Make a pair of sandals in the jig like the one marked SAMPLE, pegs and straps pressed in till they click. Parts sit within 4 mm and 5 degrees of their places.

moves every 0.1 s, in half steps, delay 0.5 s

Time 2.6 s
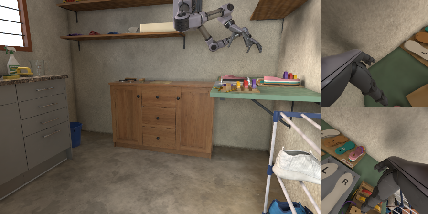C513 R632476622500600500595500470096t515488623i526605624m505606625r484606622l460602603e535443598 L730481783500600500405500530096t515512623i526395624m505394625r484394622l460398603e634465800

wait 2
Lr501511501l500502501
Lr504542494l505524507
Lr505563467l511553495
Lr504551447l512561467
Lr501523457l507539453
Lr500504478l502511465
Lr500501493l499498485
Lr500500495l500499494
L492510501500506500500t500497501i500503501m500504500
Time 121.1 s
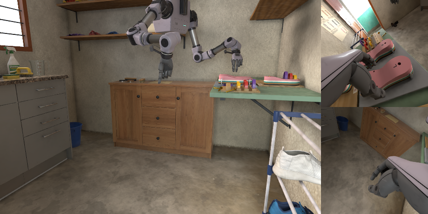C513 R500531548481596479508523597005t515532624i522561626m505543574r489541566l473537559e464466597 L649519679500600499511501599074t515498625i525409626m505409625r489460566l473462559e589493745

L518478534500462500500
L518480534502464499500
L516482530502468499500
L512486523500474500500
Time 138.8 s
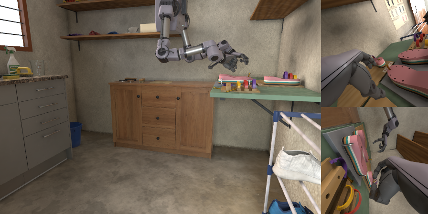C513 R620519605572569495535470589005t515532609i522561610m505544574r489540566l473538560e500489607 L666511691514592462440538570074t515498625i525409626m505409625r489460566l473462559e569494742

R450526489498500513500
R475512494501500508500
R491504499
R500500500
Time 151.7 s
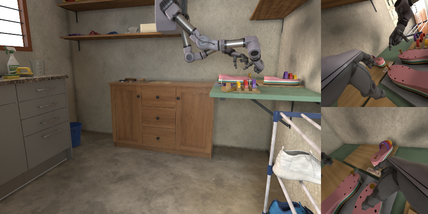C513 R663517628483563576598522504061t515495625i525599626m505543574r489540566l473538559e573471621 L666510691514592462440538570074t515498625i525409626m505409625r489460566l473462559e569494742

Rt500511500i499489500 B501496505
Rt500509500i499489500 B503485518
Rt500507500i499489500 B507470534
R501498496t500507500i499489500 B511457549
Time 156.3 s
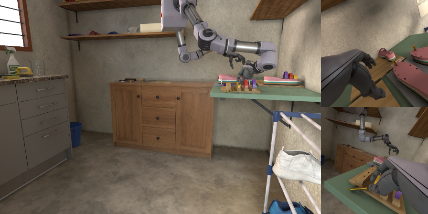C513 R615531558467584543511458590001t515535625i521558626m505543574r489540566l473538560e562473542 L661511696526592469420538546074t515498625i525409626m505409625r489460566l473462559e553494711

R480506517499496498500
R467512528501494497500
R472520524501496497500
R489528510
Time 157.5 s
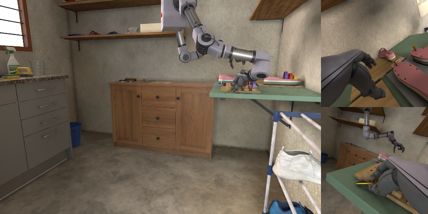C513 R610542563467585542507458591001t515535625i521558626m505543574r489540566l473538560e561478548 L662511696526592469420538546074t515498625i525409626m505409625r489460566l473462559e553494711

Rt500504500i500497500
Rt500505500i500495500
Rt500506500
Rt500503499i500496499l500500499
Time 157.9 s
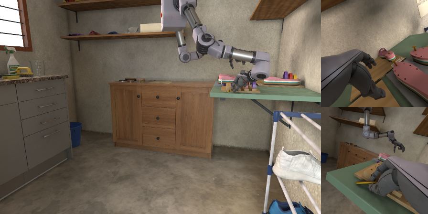C513 R610542563467585541507458591000t515535624i521558626m505543574r489540566l473538560e561478548 L662511696526592469420538546074t515498625i525409626m505409625r489460566l473462559e553494711

R500502500t501507497i500492496m500500498r500501498l500500498
Rt501508496i499491495m500500497r500500497l500500497
Rt501510497i499490496m500500497
Rm500500497r500500497l500500498
Rm500500497r500500497l500500498
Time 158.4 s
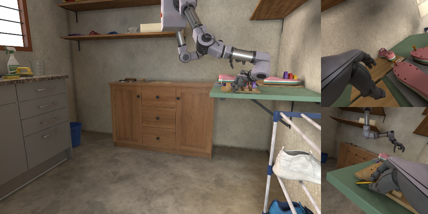C513 R610542563467585541507458591000t515538625i521556627m505543574r489540566l473538560e561478548 L662510696526592469420538546074t515498625i525409626m505409625r489460566l473462559e553494711

Rt502508498i499492498m500500497l500500498
R500502500t502505498i499495498m500500497r500500497l500500498
Rr500501498l500501498
Rt502504499
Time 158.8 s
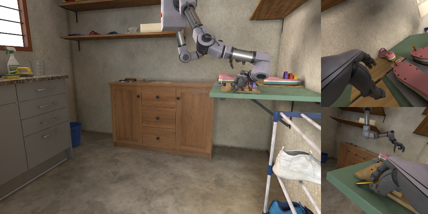C513 R610542563467585541507458591000t514539624i521555625m505544571r489540563l473538557e561478548 L662511696526592469420538546074t515498625i525409626m505409625r489460566l473462559e553494711

Rr500501501l500501500
hold
R500502500
hold
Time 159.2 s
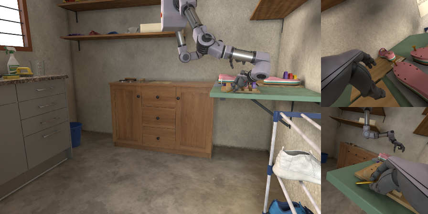C513 R610543563467585541507458591000t515539624i521556626m505544567r489540559l473538554e562478548 L662510696526592469420538546074t515498625i525409626m505409625r489460566l473462559e553494711

Rt501506499i499492498
Rt501507498i499491497r500500499l500500499
Ri499490497m500501499r500501498
Rt501508497i499489496m500501498l500500498
R498494501t502508497m500501498r500501498l500501498
R498482501m500500498r500501498
R500472500m500500498l500501499
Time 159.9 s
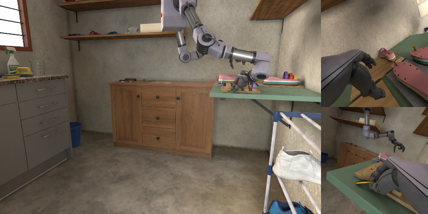C513 R610543563467585541507458591000t515539625i521556626m505544567r488541560l473539554e562478548 L662511696526592469420538546074t515498625i525409626m505409625r489460566l473462559e553494711

R500468500t502507498i499493497m500500499r500500499
R500468500t502505499i499495498m500500501r500499501l500499501
R500470500m500499503r500499502l500499502
R500470500m500499503r500499503
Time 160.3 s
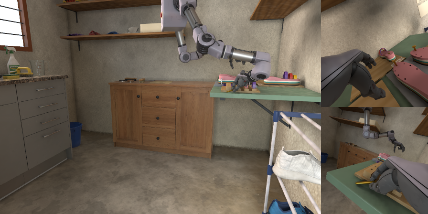C513 R610542563467585541507458591000t514539624i521555626m505545565r488542558l472539552e561478548 L662511696526592469420538546074t515498625i525409626m505409625r489460566l473462559e553494711

R500470500m500500503l500499502
R500478500
hold
R500498500
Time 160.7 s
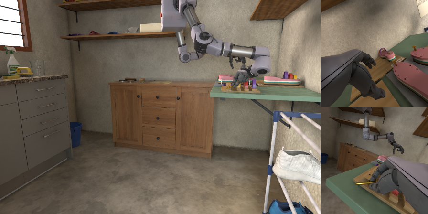C513 R610535563467585541507459591000t515538625i521555626m505545564r488542557l472540552e556476543 L662510696526592469420538546074t515498625i525409626m505409625r489460566l473462559e553494711

hold
hold
B499504502
B496515510
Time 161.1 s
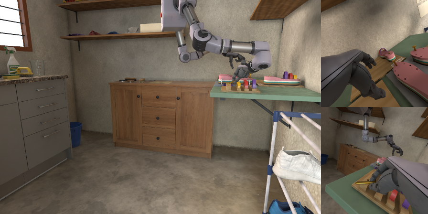C513 R610529563467585541507459591000t515538625i521555626m505544567r488542559l473539554e555474541 L661511696526592469420538546074t515498625i525409626m505409625r489460566l473462559e553494711

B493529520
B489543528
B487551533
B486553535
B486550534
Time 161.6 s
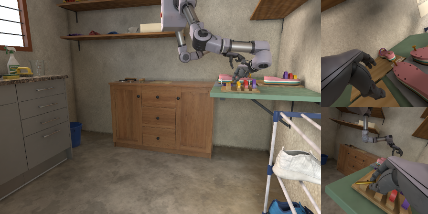C513 R610529563467585541507459591000t515538625i521555626m505544568r488542560l473538554e555474541 L661511696526592469420538545074t515498625i525409626m505409625r489460566l473462559e553494711

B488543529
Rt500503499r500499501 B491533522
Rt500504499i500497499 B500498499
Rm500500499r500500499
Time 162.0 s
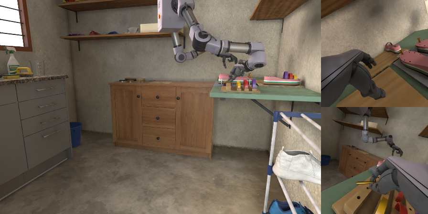C513 R612529592463585538498458591000t515538625i521555626m505544568r488542560l473538554e559474568 L650510729529592472416538538074t515498625i525409626m505409625r489460566l473462559e539494737

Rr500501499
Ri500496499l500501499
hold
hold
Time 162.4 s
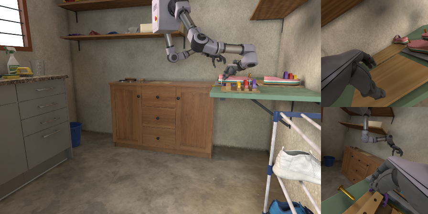C513 R610530617460584535491458590000t515541624i521552625m505544568r488541560l473538554e559475582 L638510756531592475413538532074t515498625i525409626m505409625r489460566l473462559e530494749

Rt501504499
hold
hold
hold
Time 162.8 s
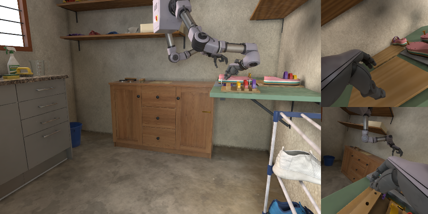C513 R611529609461585536493458591000t515542624i521552625m505544567r488542559l473539554e559474578 L641511748530592474414538533074t515498625i525409626m505409625r489460566l473462559e532494746

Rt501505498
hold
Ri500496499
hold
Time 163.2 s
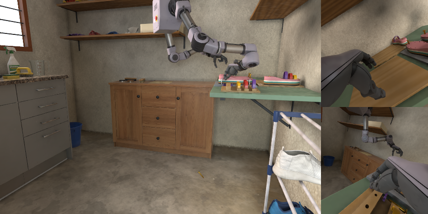C513 R611529609461585536493458591000t515541624i521552625m505544567r488542559l472539553e559474578 L641511749530592474414538533074t515498625i525409626m505409625r489460566l473462559e532494746

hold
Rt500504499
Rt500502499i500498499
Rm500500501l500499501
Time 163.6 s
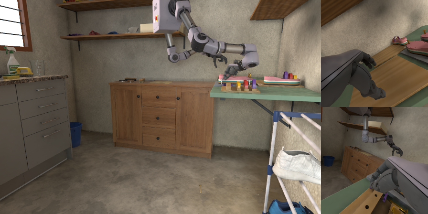C513 R611529609461585536493458591000t515542624i521552625m505544567r488542559l472539553e559474578 L641511748530592474414538533074t515498625i525409626m505409625r489460566l473462559e532494746

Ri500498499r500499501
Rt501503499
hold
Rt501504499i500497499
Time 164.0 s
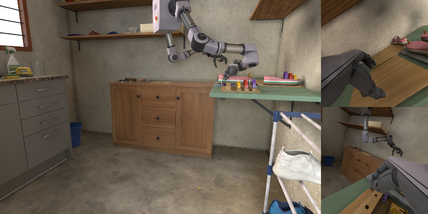C513 R611529609461585536493458591000t515542624i521552625m505544567r488542559l472539553e559474578 L641510748530592474414538533074t515498625i525409626m505409625r489460566l473462559e532494746

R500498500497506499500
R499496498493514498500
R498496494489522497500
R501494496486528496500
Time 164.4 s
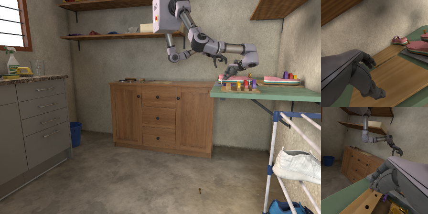C513 R611529609461585536493458591000t515541624i521552625m505544568r488541560l473539554e559474578 L641510748530592474414538533074t515498625i525409626m505409625r489460566l473462559e532494746

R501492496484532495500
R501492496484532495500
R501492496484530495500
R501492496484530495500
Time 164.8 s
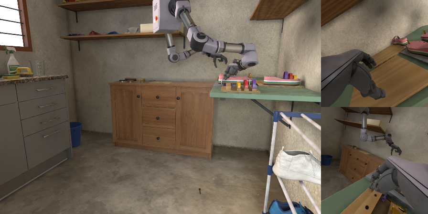C513 R611529609463586535497461592000t515541624i521552625m505544568r489541560l473538554e557473576 L641510748530592474414538533074t515498625i525409626m505409625r489460566l473462559e532494746

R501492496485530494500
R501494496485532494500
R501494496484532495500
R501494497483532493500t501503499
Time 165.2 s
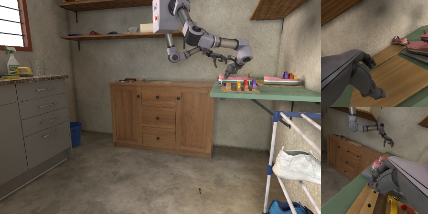C513 R611527608475592531520474594000t515542624i521552625m505544568r489541560l473538554e545463563 L641511748530592474414538533074t515498625i525409626m505409625r489460566l473462559e532494747

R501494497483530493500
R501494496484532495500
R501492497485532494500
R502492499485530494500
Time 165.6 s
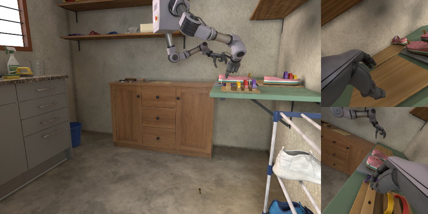C513 R612526607483595525538483591000t515542624i521552625m505544568r489541560l473538554e541453556 L641511748530592474414538533074t515498625i525409626m505409625r489460566l473462559e532494746

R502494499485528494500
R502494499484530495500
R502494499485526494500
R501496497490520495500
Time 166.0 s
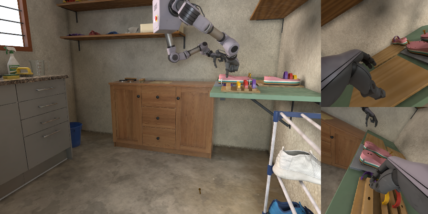C513 R612525605492599515558492581000t515541624i521552625m505544568r489541560l473538554e539440549 L641511748530592474414538533074t515498625i525409626m505409625r489460566l473462559e532494746

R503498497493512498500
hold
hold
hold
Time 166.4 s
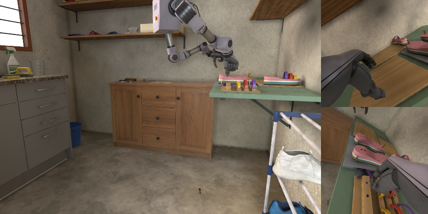C513 R613523605498600504576499565000t515541624i521552625m505544568r489541560l473538554e531442550 L641511748530592474414538533074t515498625i525409626m505409625r489460566l473462559e532494746

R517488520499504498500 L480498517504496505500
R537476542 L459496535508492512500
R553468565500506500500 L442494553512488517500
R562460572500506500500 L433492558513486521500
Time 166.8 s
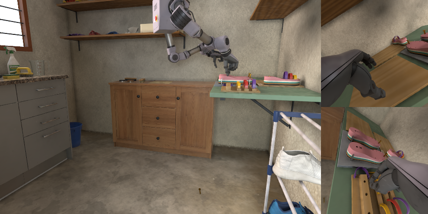C513 R613523605500600500581500559000t515541624i521552625m505544568r489541560l473538554e528446552 L641510748530592474414538533074t515498625i525409626m505409625r489460566l473462559e532494746

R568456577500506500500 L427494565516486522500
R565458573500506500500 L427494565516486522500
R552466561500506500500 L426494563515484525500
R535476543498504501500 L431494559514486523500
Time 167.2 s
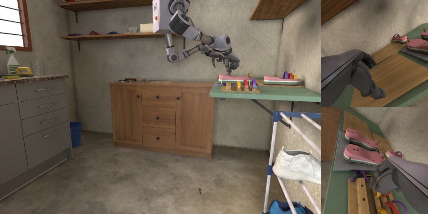C513 R617520609500600500582500558000t515541624i521552625m505544568r489541560l473538554e526457558 L637510752527594478411533531074t515498625i525409626m505409625r489460566l473462559e529494748

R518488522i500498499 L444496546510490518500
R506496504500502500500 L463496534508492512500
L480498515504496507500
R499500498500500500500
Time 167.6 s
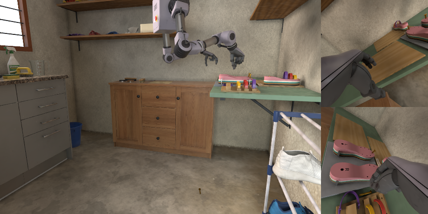C513 R633510626501600501585499553000t515541624i521552625m505544568r489541560l473538554e540488594 L619509768512599492404513523074t515498625i525409626m505409625r489460566l473462559e516493761

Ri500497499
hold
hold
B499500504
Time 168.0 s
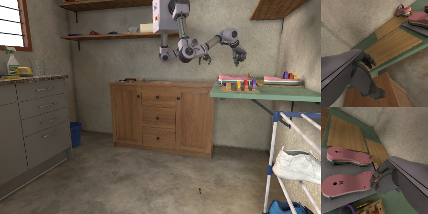C513 R636508630500600500586500551000t515541624i521552625m505544568r489541560l473538554e543491601 L607508777501600500401501515074t515498625i525409626m505409625r489460566l473462559e510490769

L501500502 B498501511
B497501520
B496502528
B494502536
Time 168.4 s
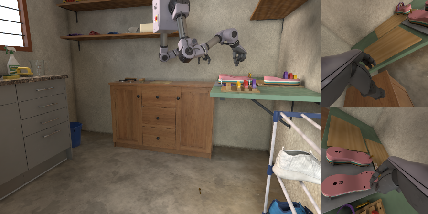C513 R636508630500600500586500552000t515541624i521552625m505544568r489541560l473538554e543491601 L607508777500600500401500516074t515498625i525409626m505409625r489460566l473462559e510490769

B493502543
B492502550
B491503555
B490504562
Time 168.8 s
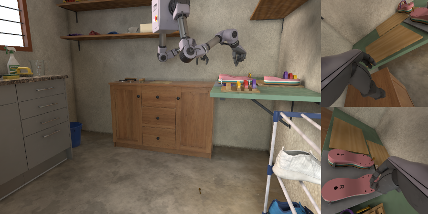C513 R638508637500600500583500556000t515541624i521552625m505544568r489541560l473538554e546491603 L601508783500600500401500510074t515498625i525409626m505409625r489460566l473462559e504490770

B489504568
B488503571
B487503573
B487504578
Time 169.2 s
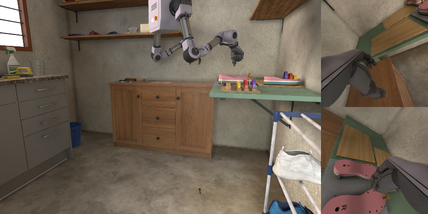C513 R639508653500600500575500566000t515541624i521552625m505544568r489541560l473538554e552491607 L584508793500600500400500498074t515498625i525409626m505409625r489460566l473462559e492490769

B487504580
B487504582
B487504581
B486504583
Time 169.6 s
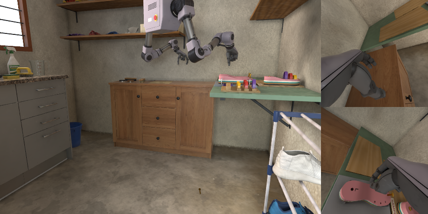C513 R637508681500600500559500580000t515541624i521552625m505544568r489541560l473538554e561491617 L554508806500600500403500477074t515498625i525409626m505409625r489460566l473462559e470490763

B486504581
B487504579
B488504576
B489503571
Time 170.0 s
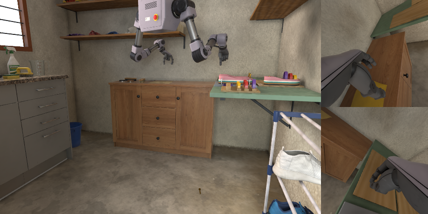C513 R626508715500600500535500594000t515541624i521552625m505544568r489541560l473538554e571491635 L512508812501600500413500451074t515498625i525409626m505409625r489460566l473462559e441490746

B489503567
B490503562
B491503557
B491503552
